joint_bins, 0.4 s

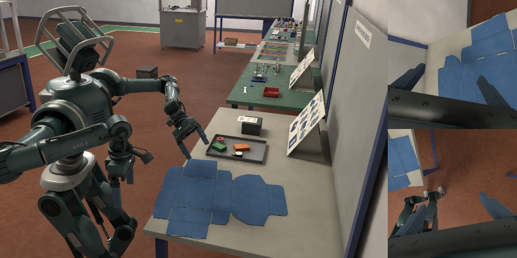R joints 3 97 12 120 104 -100 31, 329 -399 296, 0 0 -100, 0 -100 0, 110. L joints 83 37 -89 116 48 -51 -28, 502 1 239, 57 -52 -64, -61 26 -75, 110. Torso joints 429. Base. Camera 631 -1226 903, -11 90 -42, 99 12 1

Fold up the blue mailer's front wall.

128 127 128 128 127 128 128 255 116 140 129 149 182 62 166 255 129 128 128 128
